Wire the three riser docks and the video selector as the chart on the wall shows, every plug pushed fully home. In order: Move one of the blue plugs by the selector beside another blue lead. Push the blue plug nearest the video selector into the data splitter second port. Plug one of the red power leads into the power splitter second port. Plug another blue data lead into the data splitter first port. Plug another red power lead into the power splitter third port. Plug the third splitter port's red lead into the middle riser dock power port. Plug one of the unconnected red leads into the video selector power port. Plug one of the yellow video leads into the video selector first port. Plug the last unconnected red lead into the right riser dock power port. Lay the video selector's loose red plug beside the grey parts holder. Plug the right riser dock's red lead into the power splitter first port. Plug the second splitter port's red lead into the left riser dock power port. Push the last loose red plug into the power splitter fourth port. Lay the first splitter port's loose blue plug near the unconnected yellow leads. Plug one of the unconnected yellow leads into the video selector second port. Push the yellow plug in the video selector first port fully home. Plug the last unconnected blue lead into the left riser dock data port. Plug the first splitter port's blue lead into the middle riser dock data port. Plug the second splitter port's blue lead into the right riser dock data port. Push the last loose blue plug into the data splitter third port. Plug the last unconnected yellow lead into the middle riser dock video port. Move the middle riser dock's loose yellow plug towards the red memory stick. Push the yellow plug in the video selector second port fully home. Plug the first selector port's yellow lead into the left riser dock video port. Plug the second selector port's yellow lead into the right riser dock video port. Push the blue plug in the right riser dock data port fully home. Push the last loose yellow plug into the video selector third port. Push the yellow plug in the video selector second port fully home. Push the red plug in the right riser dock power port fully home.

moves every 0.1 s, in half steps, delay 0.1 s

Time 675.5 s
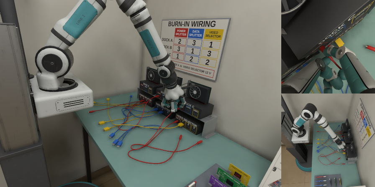C522 R558597451540589523423546456039t500528600i505490645m516522608r484522608l492506645e471462422

Ri508498501l491497501
Ri509497501
R508500501i509497501l491496501
Ri509497500l491495500
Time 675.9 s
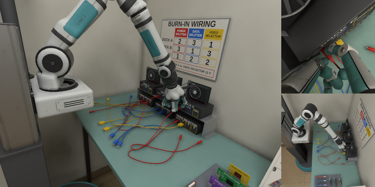C522 R559598452540589523423546456039t500528600i512488645m516522608r484522608l485504645e472462422

Ri510500500l492494500
Ri509503501l492492502
Ri506504501l495493502
Ri503504501l498495502
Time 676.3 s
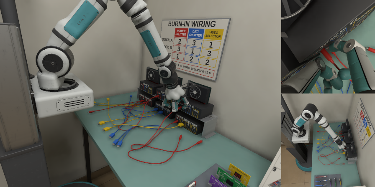C522 R559597451540589523423546456039t500528600i522490646m516522608r484522608l477496646e472462422

hold
Rl500498500
hold
hold
R483476489
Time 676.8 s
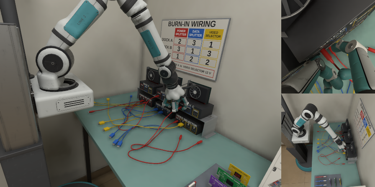C522 R559597451540589523423546456039t500528600i524492646m516522608r484522608l477493646e472462422

R468456474
R456458455502492500500
R451474442500482500500
R455488435500476500500
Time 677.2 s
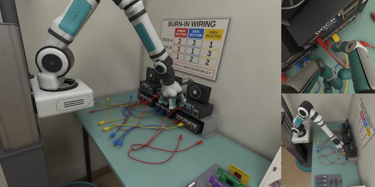C522 R550590443539588525426547451039t500528600i523492646m516522608r484522608l477493646e462455416

R467512434500468500500
R477532434500464500500
R483540433500460498500
R486544429497452492500
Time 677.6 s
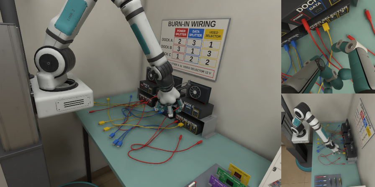C522 R544595429532588535442547434039t500528600i523492646m516522608r484522608l477493646e465457408

R494550426493446487500
R505548433490446479500
R514544447490448473500
R517540457492454471500
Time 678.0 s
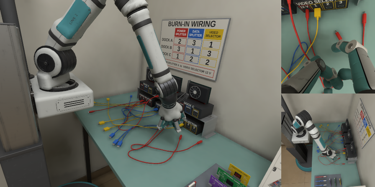C522 R545606415529586542480548415039t500528600i523492646m516522608r484522608l477493646e475465398

R517540465494462472500
R514536473496470478500
R509530483499480486500
R503516492499492492500
